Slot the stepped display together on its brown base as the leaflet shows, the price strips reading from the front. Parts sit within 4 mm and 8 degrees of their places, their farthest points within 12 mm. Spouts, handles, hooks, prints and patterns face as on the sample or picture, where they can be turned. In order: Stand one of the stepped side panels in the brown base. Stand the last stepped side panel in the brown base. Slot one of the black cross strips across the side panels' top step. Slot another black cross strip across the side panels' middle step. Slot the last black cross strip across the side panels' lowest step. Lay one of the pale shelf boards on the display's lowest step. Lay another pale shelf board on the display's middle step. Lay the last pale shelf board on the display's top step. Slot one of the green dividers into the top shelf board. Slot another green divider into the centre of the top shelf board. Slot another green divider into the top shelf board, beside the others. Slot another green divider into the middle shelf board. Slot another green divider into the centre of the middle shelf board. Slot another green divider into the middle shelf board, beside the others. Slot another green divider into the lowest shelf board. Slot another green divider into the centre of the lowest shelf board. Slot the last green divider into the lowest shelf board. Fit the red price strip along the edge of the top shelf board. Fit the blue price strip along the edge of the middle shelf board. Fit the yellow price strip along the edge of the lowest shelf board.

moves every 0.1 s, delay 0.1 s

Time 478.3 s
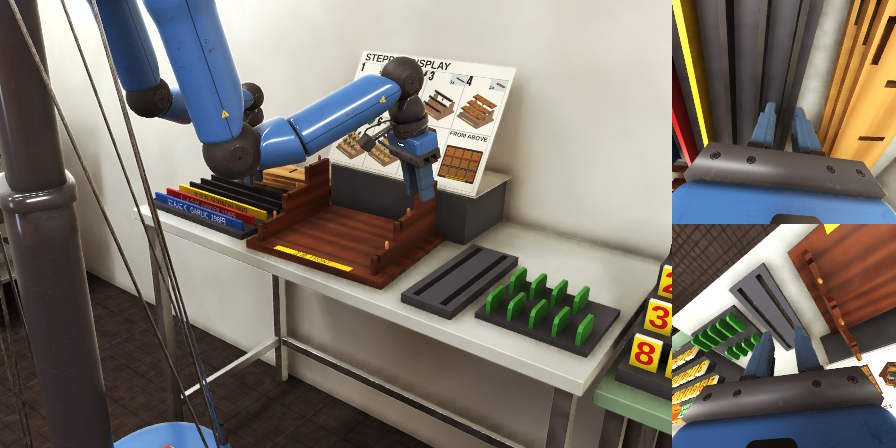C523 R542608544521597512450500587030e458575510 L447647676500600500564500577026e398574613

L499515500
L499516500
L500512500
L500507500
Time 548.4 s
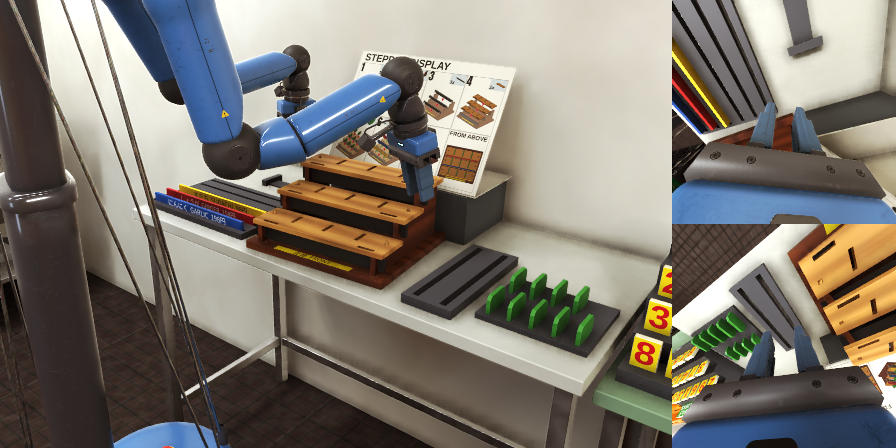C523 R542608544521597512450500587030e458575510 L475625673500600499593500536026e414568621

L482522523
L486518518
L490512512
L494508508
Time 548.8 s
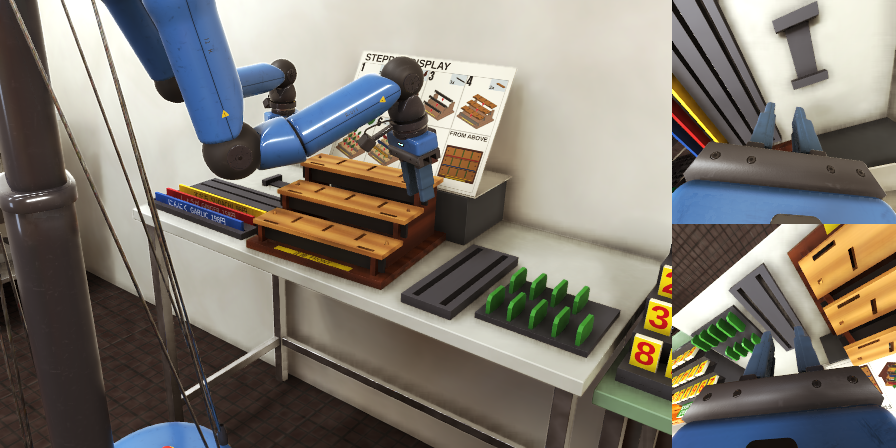C523 R542608544521597512450500587030e458575510 L467634682500600500594500535026e412568624

L497504504
hold
L500499500
hold
hold
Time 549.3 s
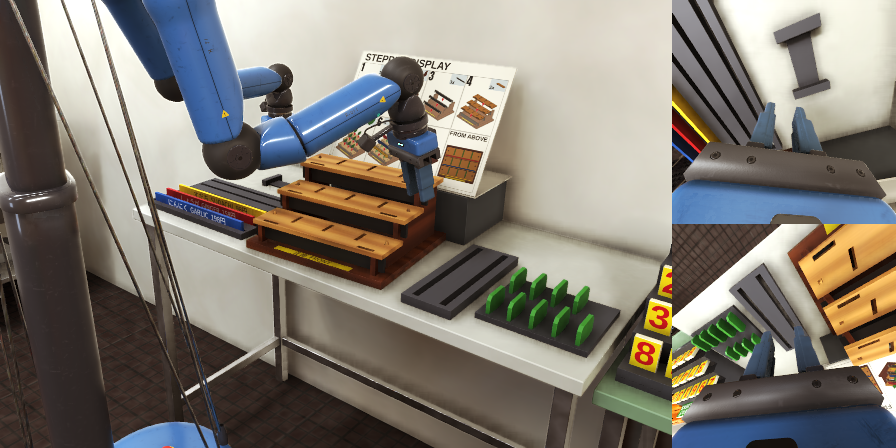C523 R542608544521597512450500587030e458575510 L466636683500600500594500535026e412568625

hold
B500498503
B498492511
B496483521
B493474532
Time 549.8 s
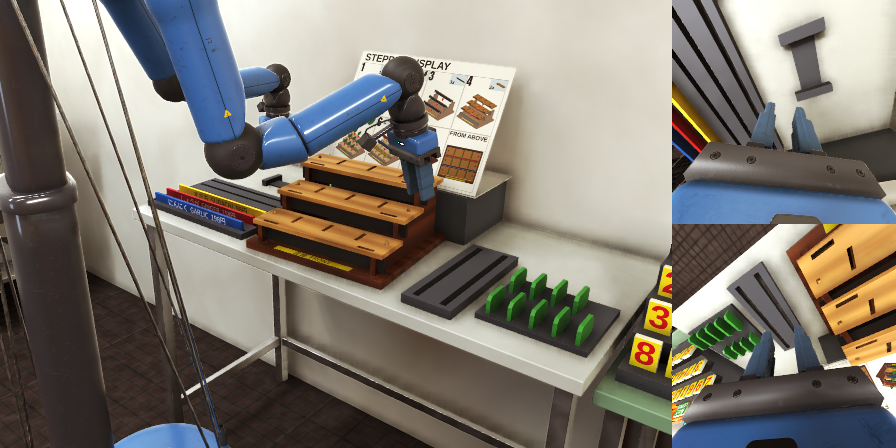C523 R542608546521597512448500586030e459575509 L463636683500600500593500537026e411568624

B492466542
B491459550
B491455556
B490452560
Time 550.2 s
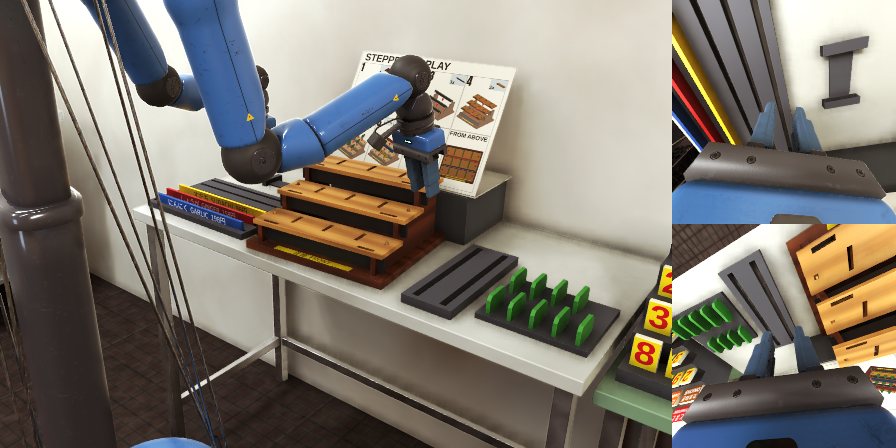C523 R545608550519597515437500578030e467575504 L448636675500600500587499549026e405568611

B490451562
B490451561
B491454559
B491457554
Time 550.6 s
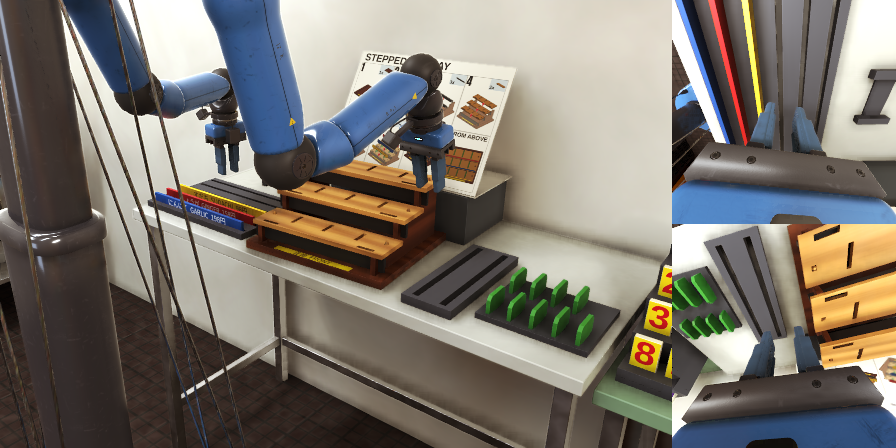C523 R549608557516597518424500565030e480575497 L430636662500600500576499565026e399568591

B492462548
B493469540
B495477530
B496485519
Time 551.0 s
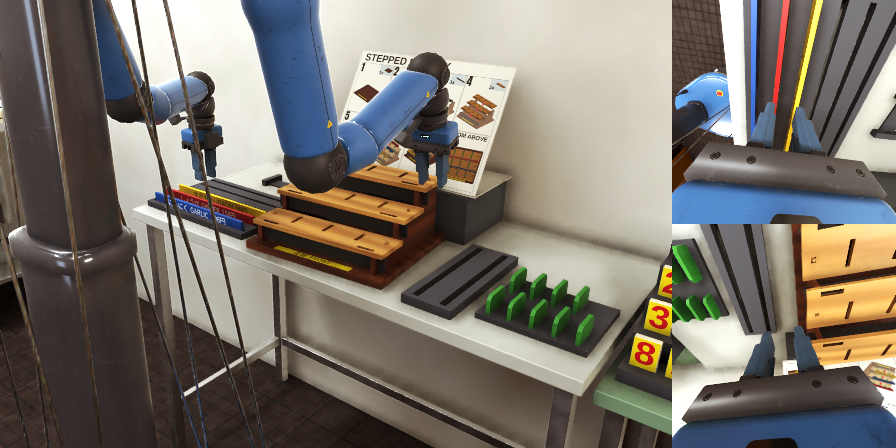C523 R551608563513597521415500553030e492575494 L418635650500600501566499575026e397568575

B498494508
hold
hold
hold
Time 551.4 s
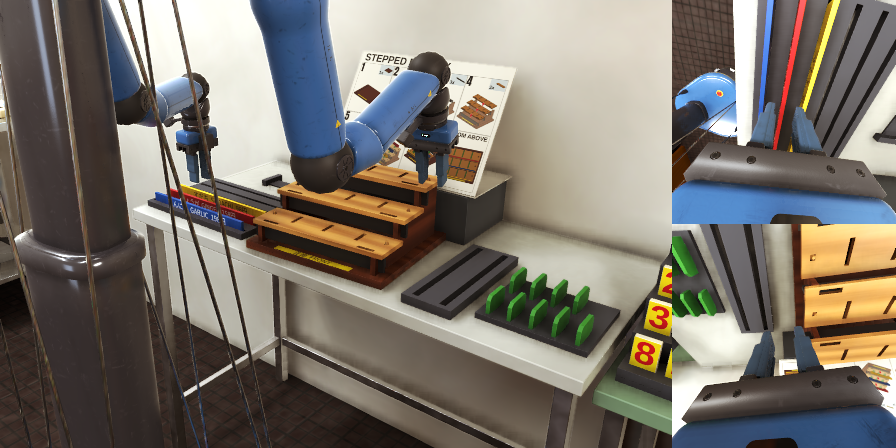C523 R550608565513597521414500551030e494575494 L416636649500600500564499576026e397568571

hold
hold
R508505494500501500500 B500500500
R515511489
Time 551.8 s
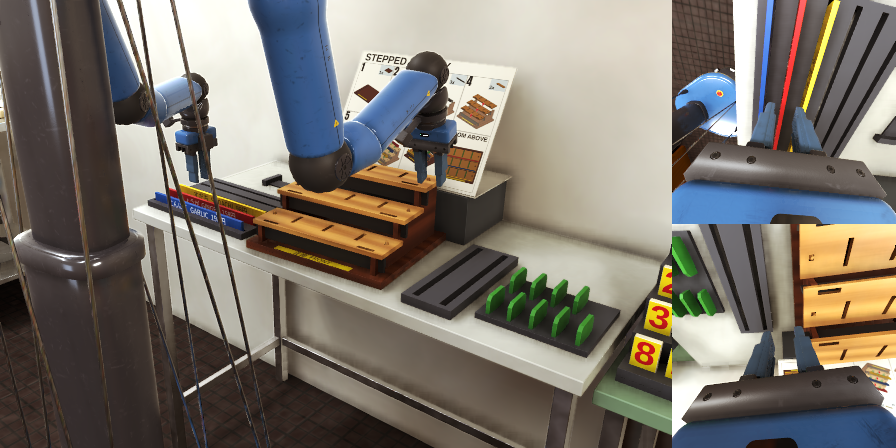C523 R551608565513597521414500551030e494575494 L416636649500600500564500577026e397568571

R523518484499502501500
R531524479498504501500
R536527476499504501500
R538528474499504501500
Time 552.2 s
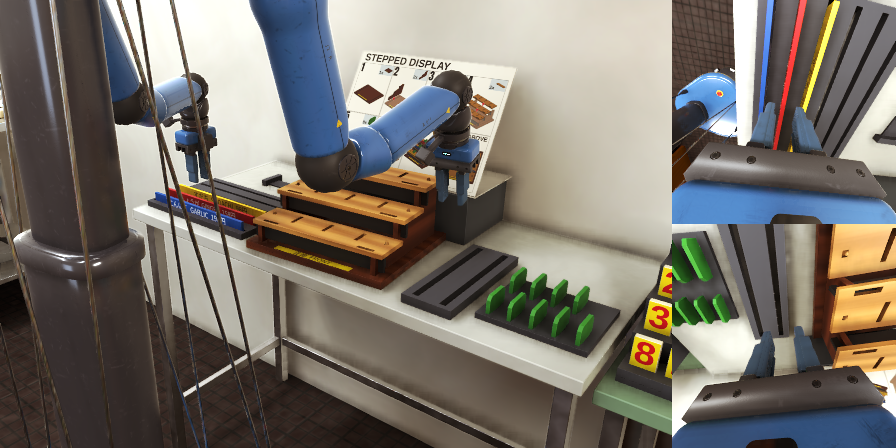C523 R564619556512598518417500556030e498575493 L416636649500600500564500577026e397568571

R539528474498504501500
R538528474498504501500
R535527476499504500500
R532525478499504500500
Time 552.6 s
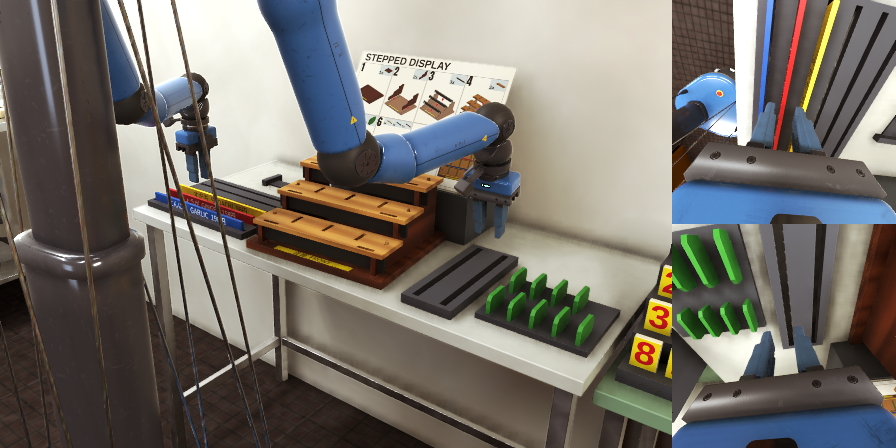C523 R580630546511598516420499560030e505573494 L416636649500600500564500577026e397568571

R527521481499503500500
R521518485499502500500
R512515491499502500500
R506512497
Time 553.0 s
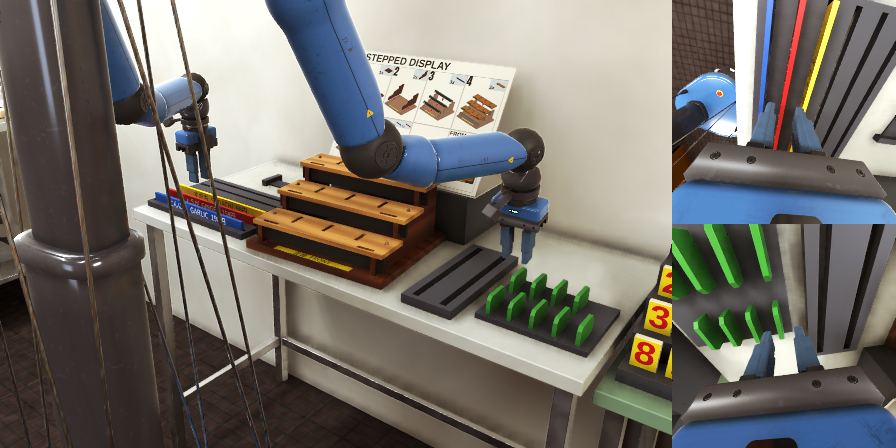C523 R591641539511598514423499564030e515569495 L416636649500600500564500577026e397568571

R502508499
R500504500
R499502500
hold
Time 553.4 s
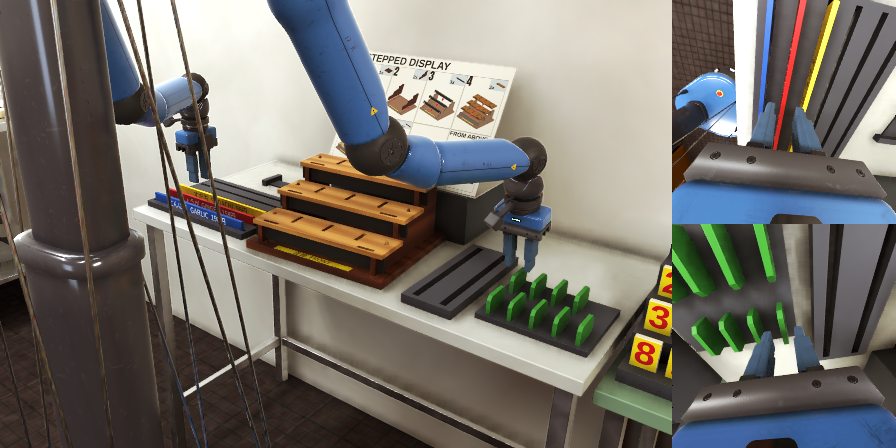C523 R592643539511598514423500564030e515569495 L416636649500600500564500577026e397568571

hold
hold
R500505500
R500510500
R501513500
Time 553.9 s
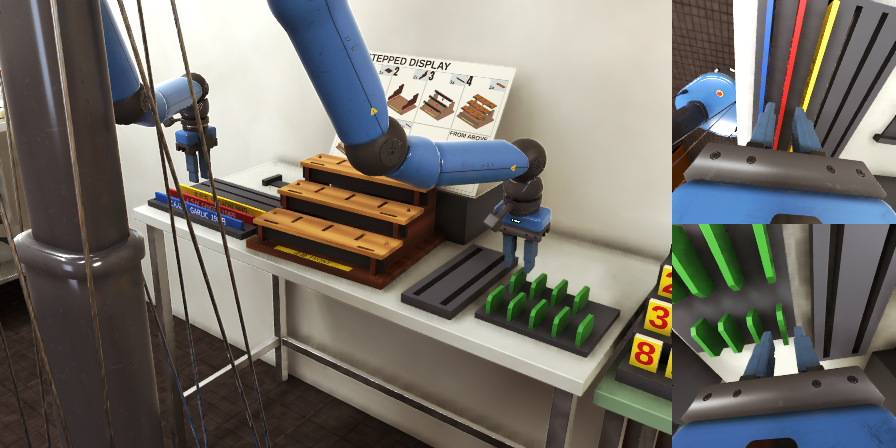C523 R592644539511598514423500564030e516569496 L416636649500600500564500577026e397568571

R501514500
R500511500
R500507500
R500504500
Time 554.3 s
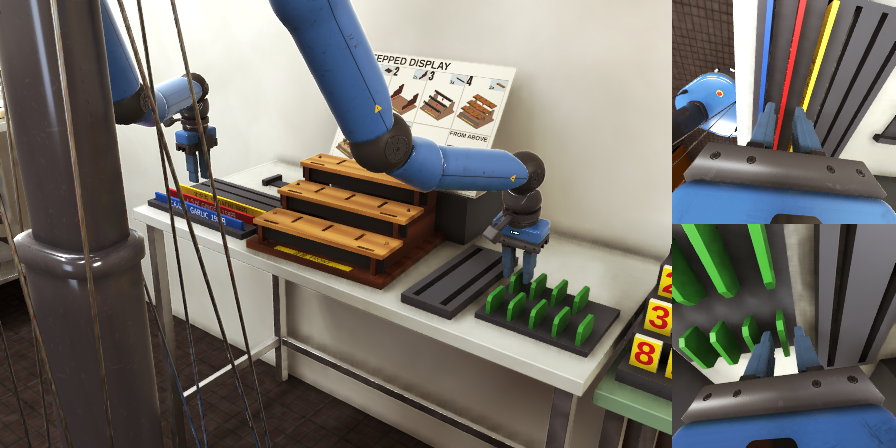C523 R592650539511598514423500564030e517568496 L416636649500600500564500577026e397568571

hold
hold
R500499500500500500470
hold
hold
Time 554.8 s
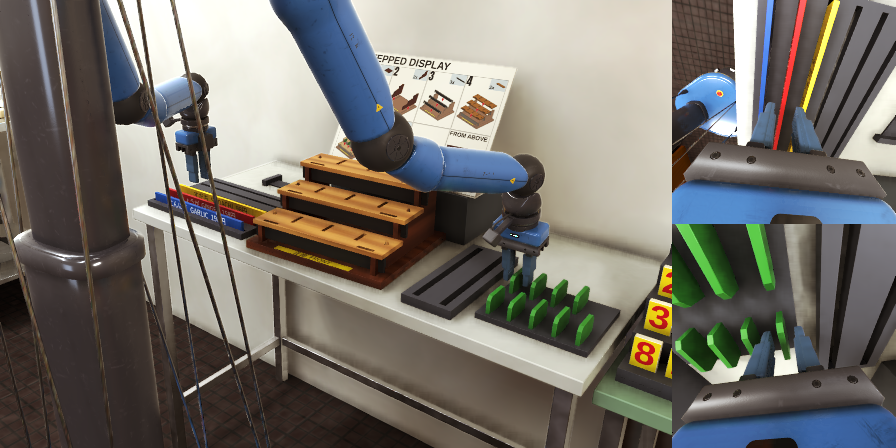C523 R592651539511598514423500564029e518568497 L416636649500600500564500577026e397568571

hold
hold
hold
R499498500
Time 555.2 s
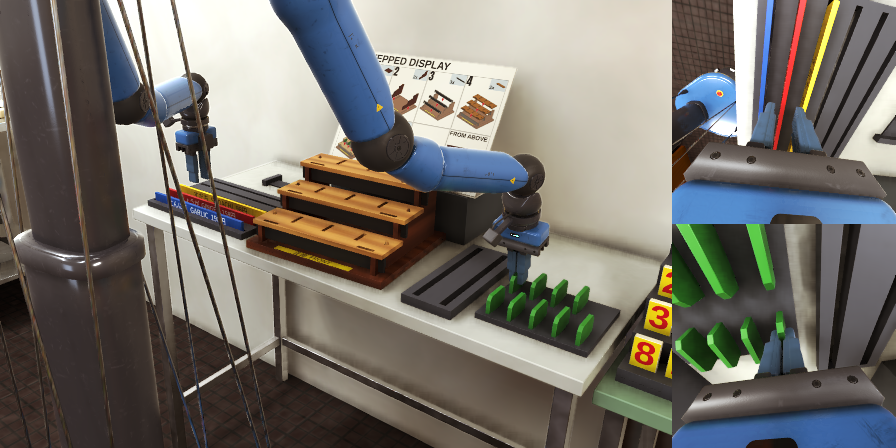C523 R592651539511598514423500564007e518568497 L416636649500600500564500577026e397568571

R499490500
R499480501
R494472510500499500500
R488468520
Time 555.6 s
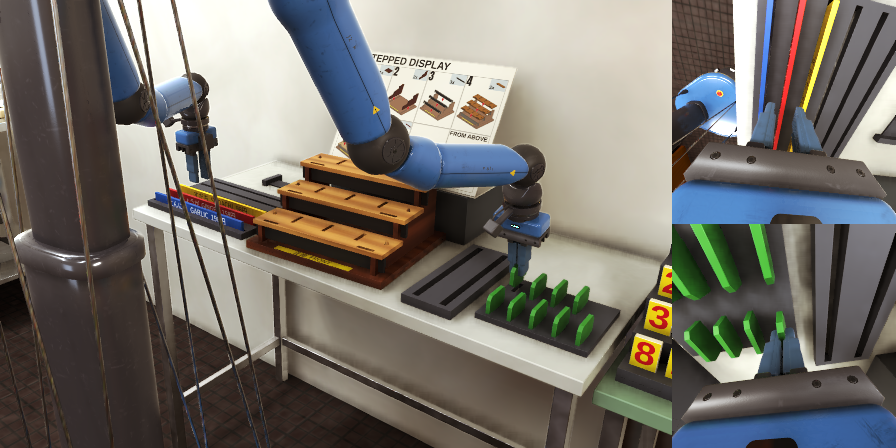C523 R592645540511598514423500564007e516568496 L416636649500600500564500577026e397568571

R482469531500499500500
R477471538500498501500
R475472540
R477472541500498500500
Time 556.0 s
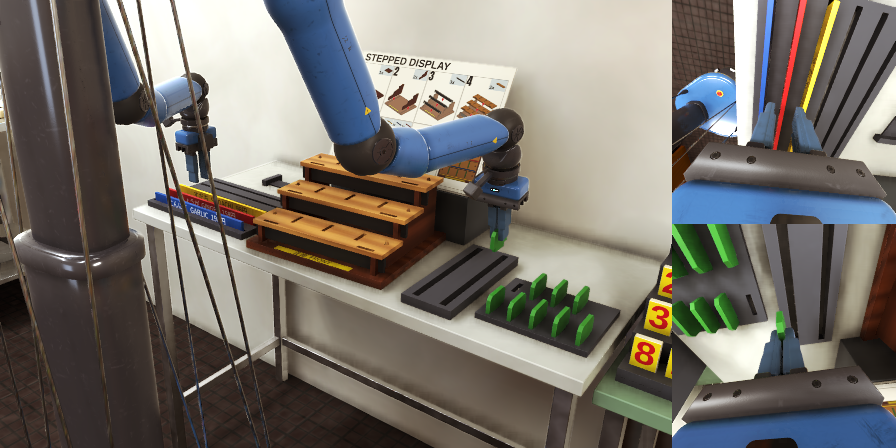C523 R581630556511599514421500562007e511570500 L416636649500600500564500577026e397568571

R477472541500498500500
R476471540
R476471540500498500500
R476471541
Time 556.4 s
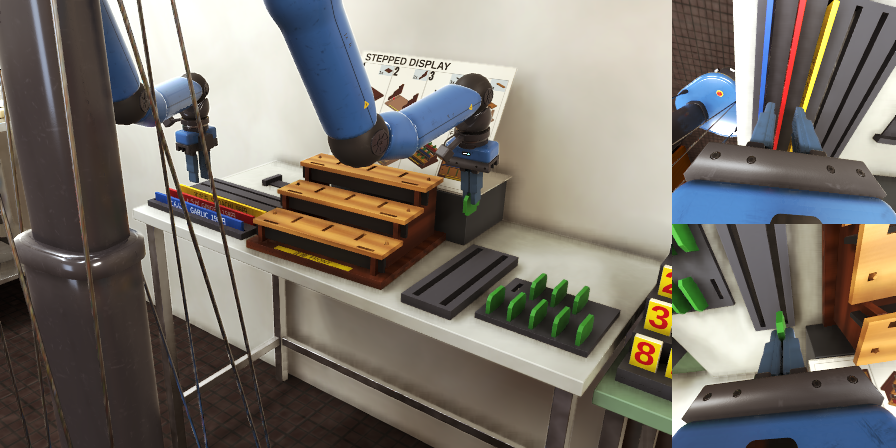C523 R571619571511598514420500560007e509569505 L416636649500600500564500577026e397568571

R475473541501498501500
R473475541501498501500
R469481540
R464488538500499500500
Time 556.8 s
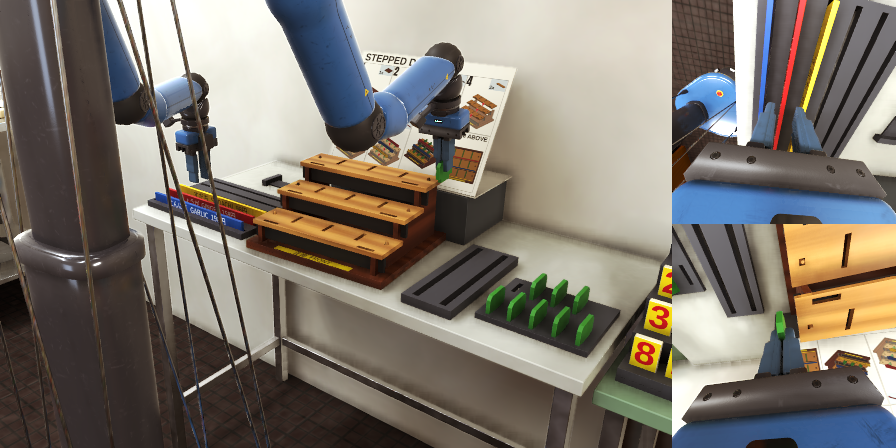C523 R556606591510598514419500558007e507564517 L416636649500600500564500577026e397568571

R461495537
R459499536
R458501535
R458502535
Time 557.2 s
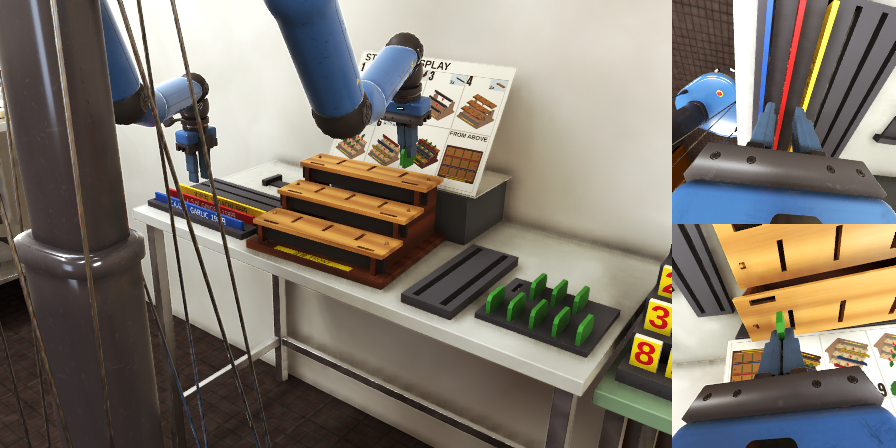C523 R540605605510599514418500557007e503562524 L416636649500600500564500577026e397568571

R458502534
R458501534
R460501533
R462501531
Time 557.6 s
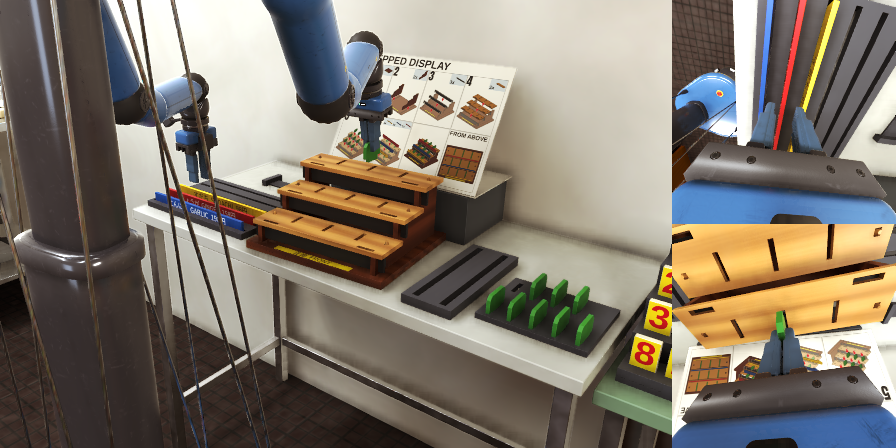C523 R521606620510598514418500557007e496558533 L416636649500600500564500577026e397568571

R468501526
R475501520
R484504513
R492507507
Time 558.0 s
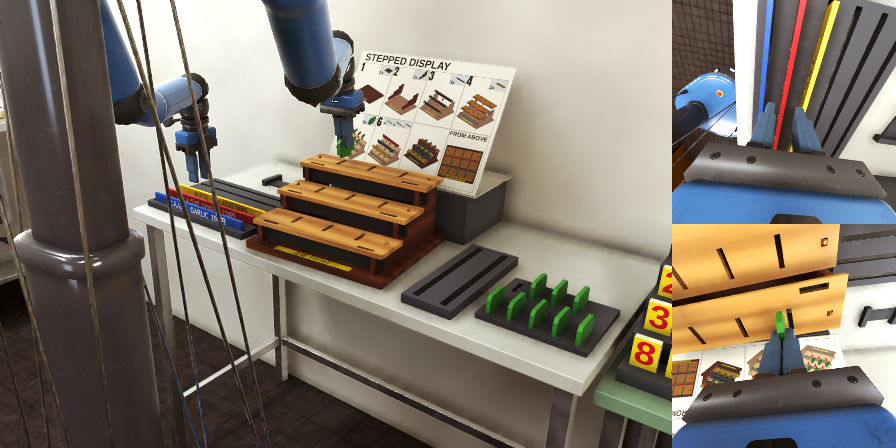C523 R507608630510598514418500557007e490550543 L416636649500600500564500577026e397568571

R497507502
R500505500
hold
hold
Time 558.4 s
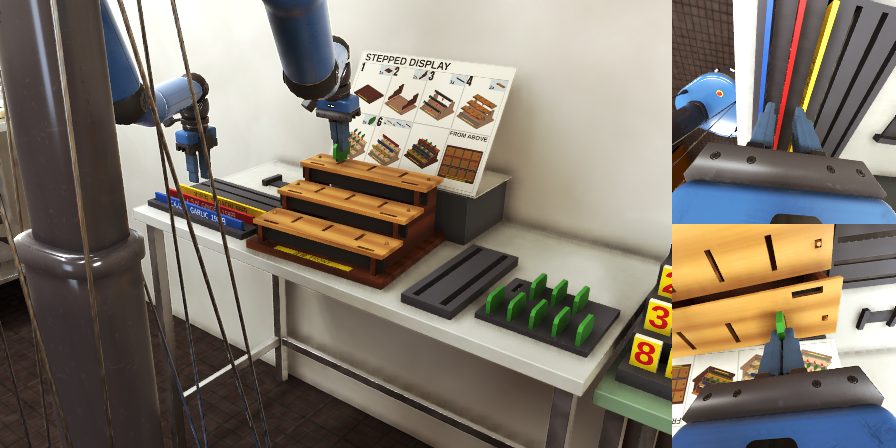C523 R506610631510598514418500557007e490550543 L416636649500600500564500577026e397568571

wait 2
R500501500
R499503500
R499505500
R500506500
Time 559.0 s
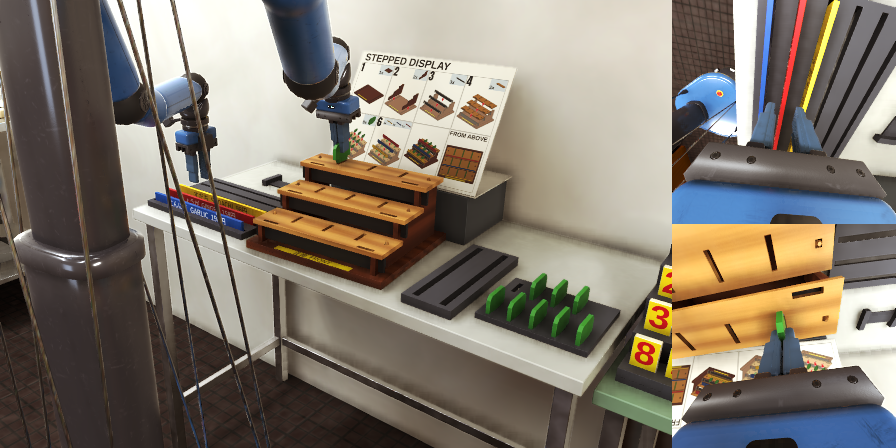C523 R506611631510598514418500557007e490549543 L416636649500600500564500577026e397568571

R500507500
R500508499
R500509499
R500511499
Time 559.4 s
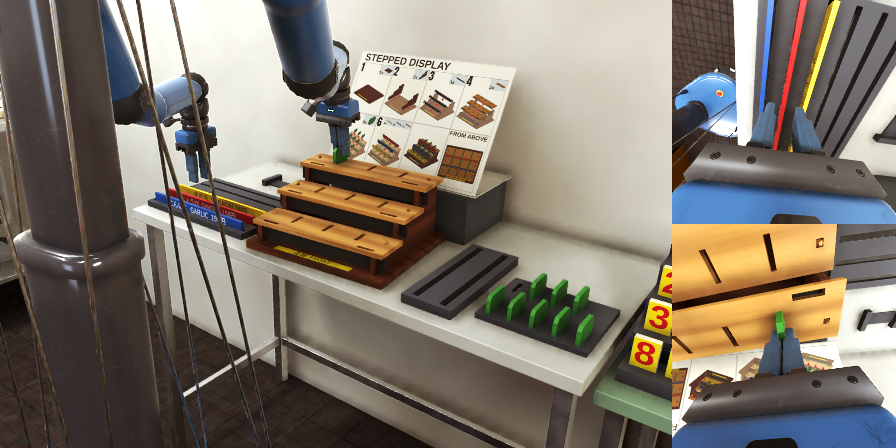C523 R506613631510598515418500557007e490549543 L416636649500600501564499577026e397568571

R500510499
hold
hold
R500504499
R500502499499500501521
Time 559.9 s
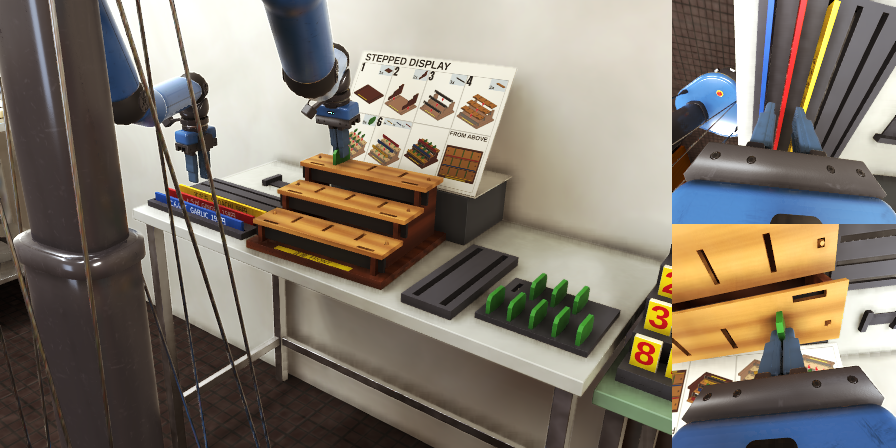C523 R506614631510598515418500557007e490549544 L416636649500600501564499577026e397568571

R500501499
hold
R500501499500500500500
hold
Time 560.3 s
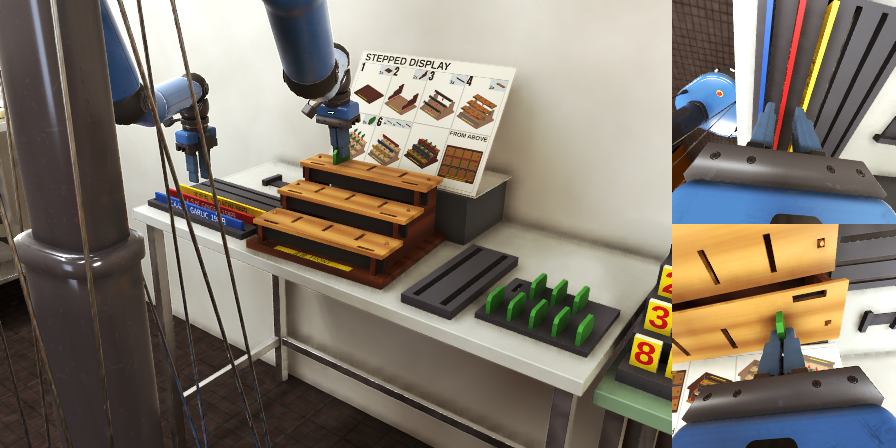C523 R506614631510599514418500557015e490549544 L416636649500600500564500577026e397568571

hold
R500498500
R500490500
R500482499
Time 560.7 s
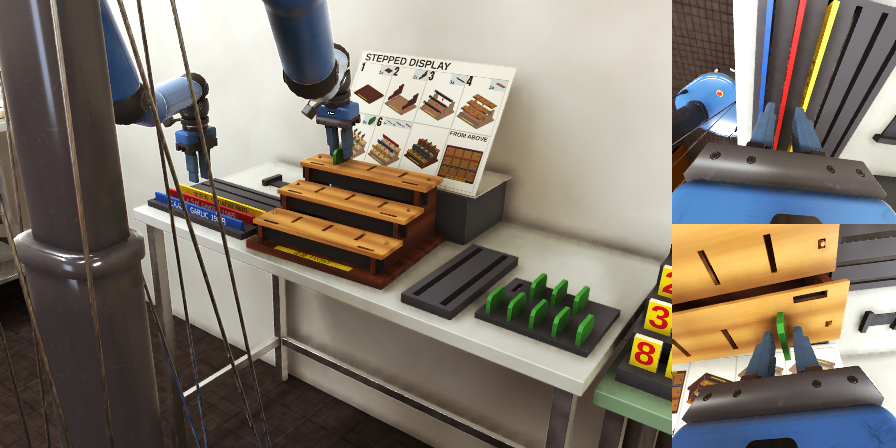C523 R506614631510598514418500557028e490549543 L416636649500600500564500577026e397568571

R505480493
R511483486
R521490476
R530497467500501500500
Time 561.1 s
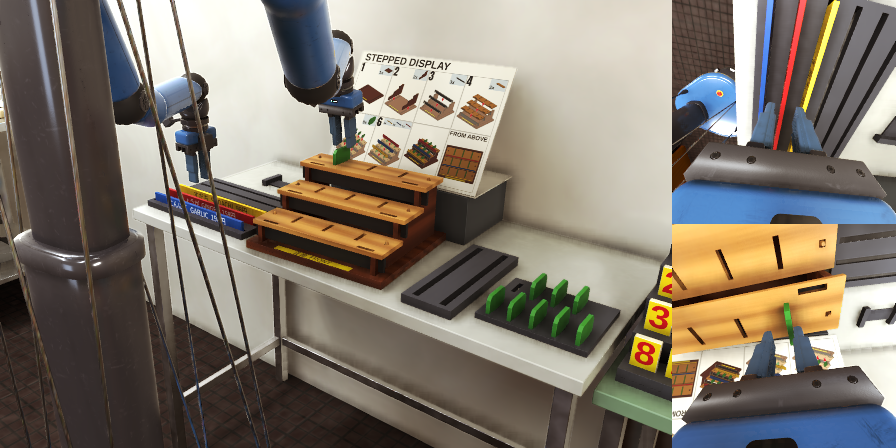C523 R508606628510598515418500557028e491552540 L416636649500600500564500577026e397568571

R535501461
R535502459499501500500
R535504459499501500500
R535506459500501500500
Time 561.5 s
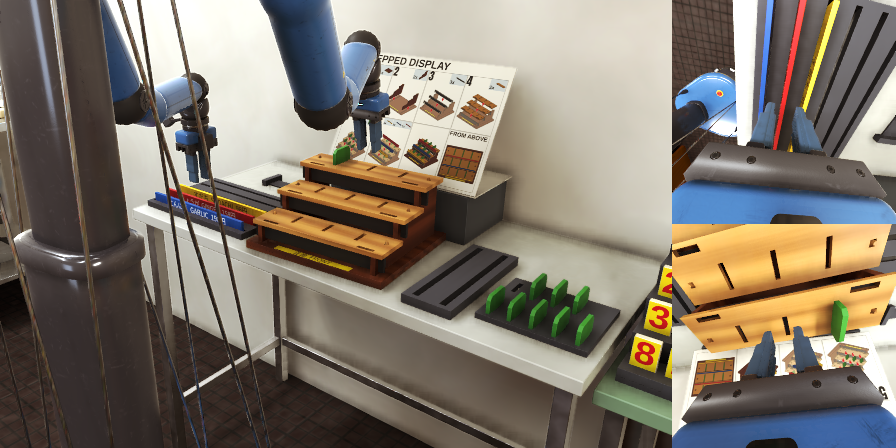C523 R525606611510599514419500559028e497563525 L416636649500600500564500577026e397568571

R535508460500501500500
R535510461
R534513461499501500500
R534516461
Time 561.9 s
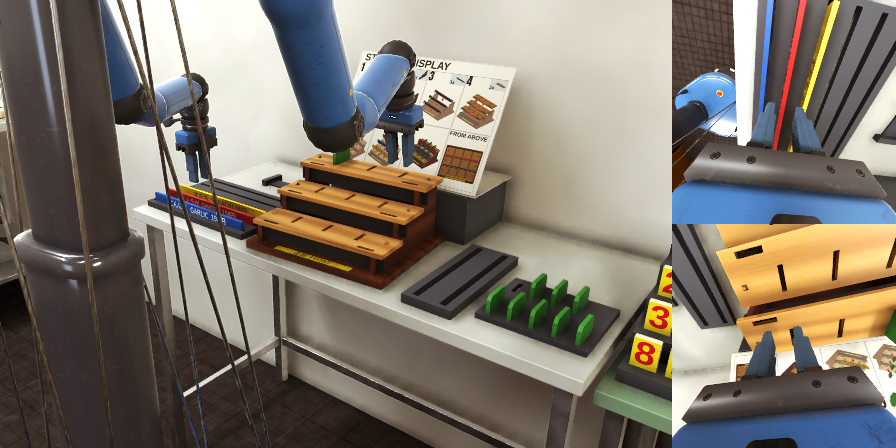C523 R542610593510599514420499559028e501568514 L416636649500600500564500577026e397568571

R534517461500501499500
R534517462500501499500
R533518462
R533518461500501500500
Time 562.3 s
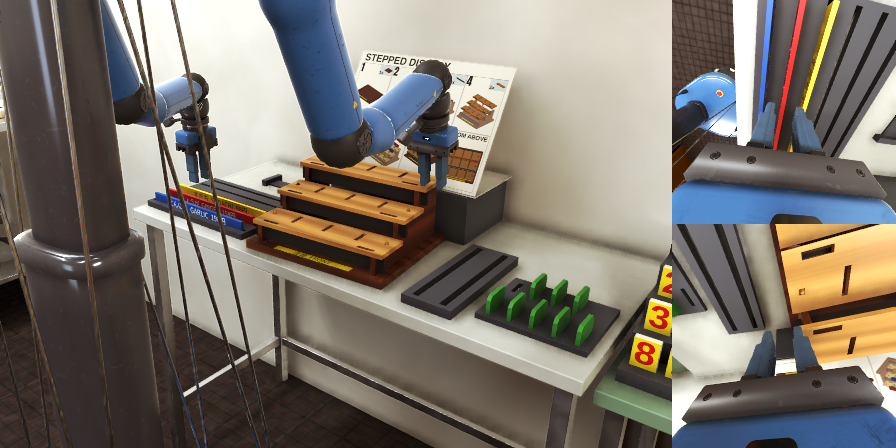C523 R558618577510599514420500560028e503570505 L416636649500600500564500577026e397568571

R533518462500502500500
R533518462
R533518462
R533517462500501499500
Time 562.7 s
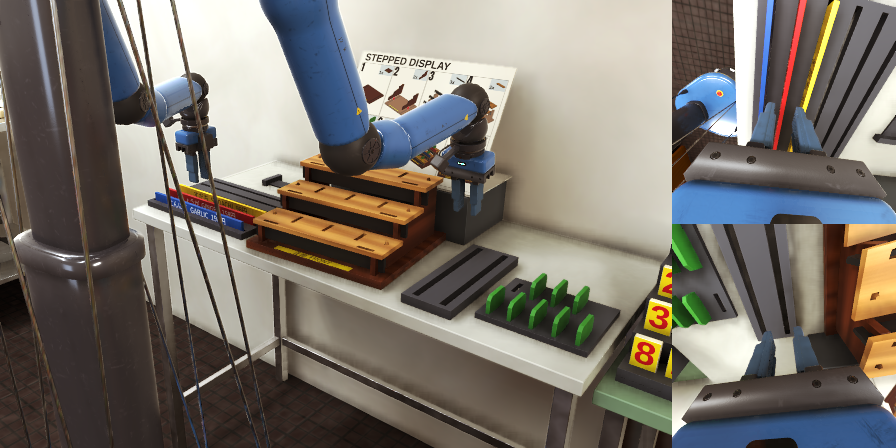C523 R571625562510599514421499562028e506571501 L416636649500600500564500577026e397568571

R533517462
R533518462
R532517464500501500500
R530515467
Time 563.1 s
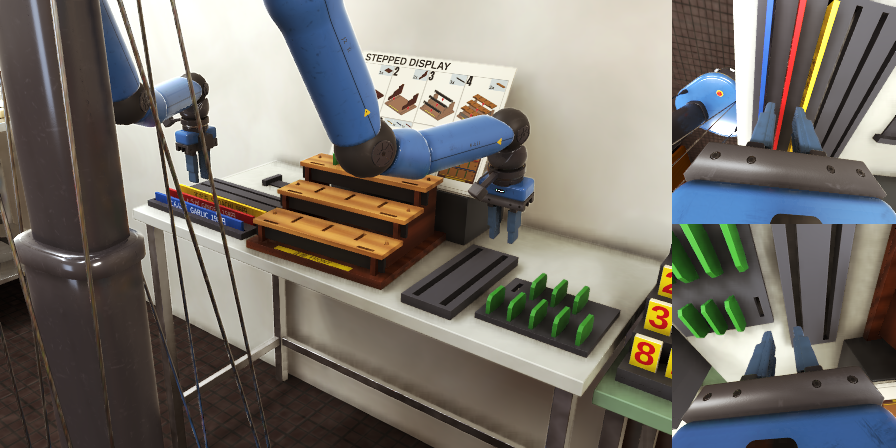C523 R589634544510598514422499562028e515569496 L416636649500600500564500577026e397568571

R524513472499501499500
R518512478
R511511487
R505511494
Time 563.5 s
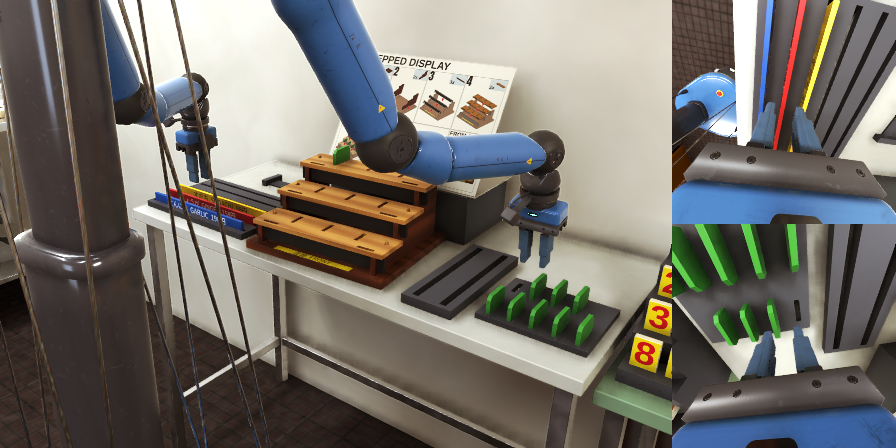C523 R599640533511599513423500563028e521567495 L416636649500600500564500577026e397568571

R501508498
R500504500
R500502501
hold
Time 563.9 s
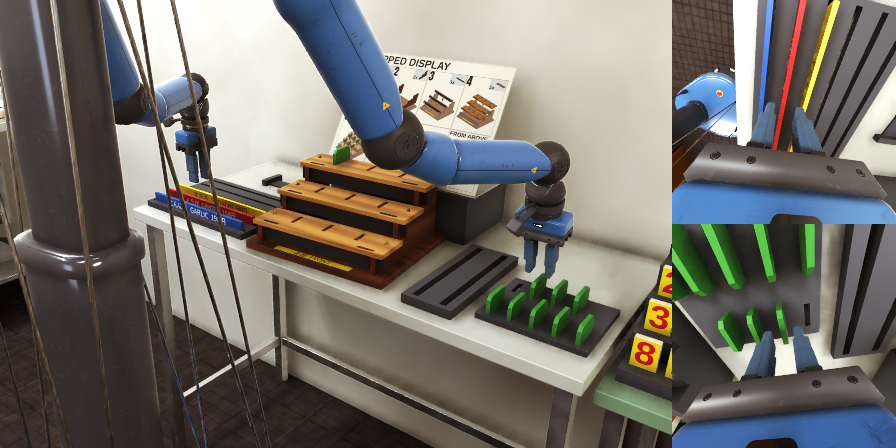C523 R600643532511599513423500563028e522566495 L416636649500600500564500577026e397568571

hold
hold
R499505500
R499510500
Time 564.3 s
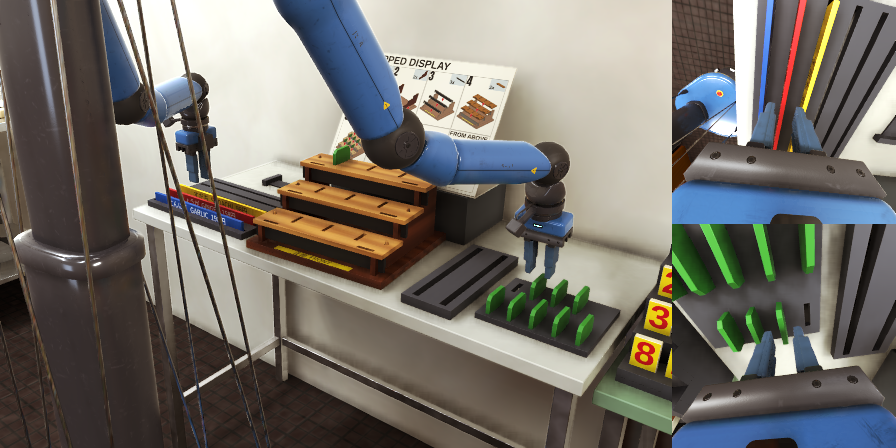C523 R600644533511598513423500563028e522566495 L416636649500600500564500577026e397568571

R500513500
R501514500
R501511500
R500507499
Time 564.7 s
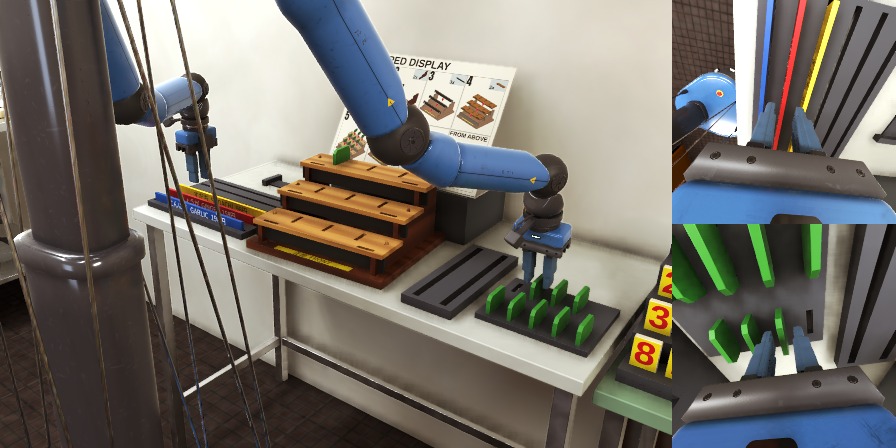C523 R600650533511599513423500563028e524565496 L416636649500600500564500577026e397568571

R499504499
hold
hold
R500500500500500500472
R500500500
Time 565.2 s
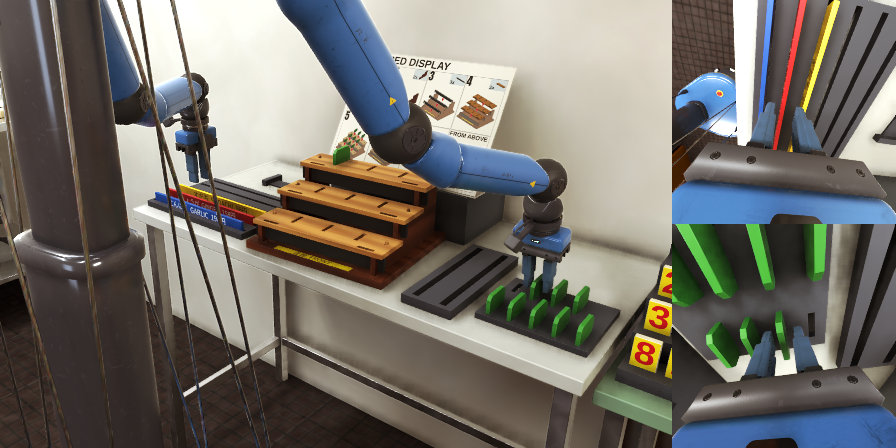C523 R600651533511599513423500563028e525564496 L416636649500600500564500577026e397568571

hold
hold
hold
hold
hold
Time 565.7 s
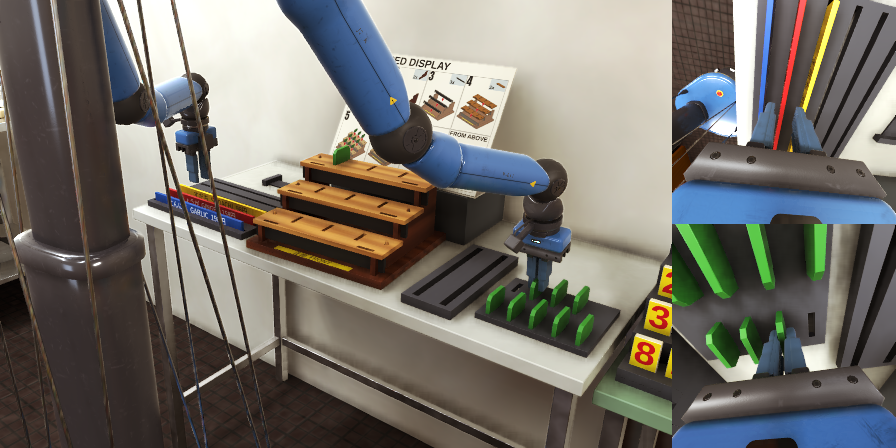C523 R600651533511599513423500563007e525564496 L416636649500600500564500577026e397568571

hold
R500498500
R500490500
R499480502
R493473510
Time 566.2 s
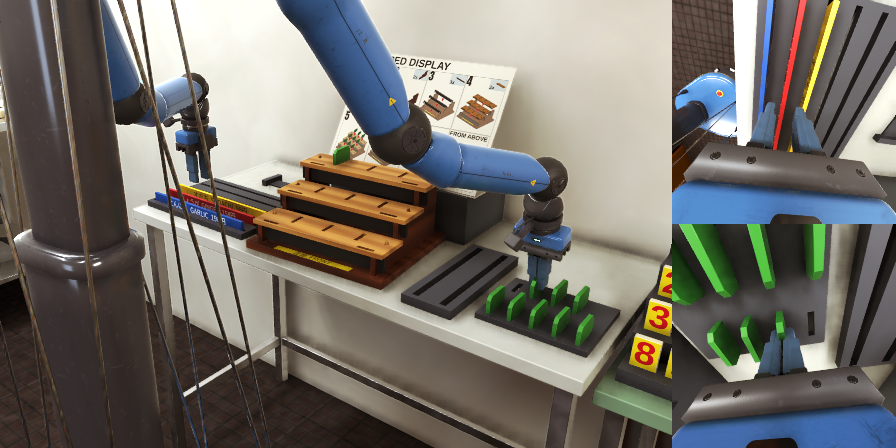C523 R600648533511599513423500563007e523565496 L416636649500600500564500577026e397568571

R487470520
R480471530500499500500
R475473538500498500500
R473475541500498501500
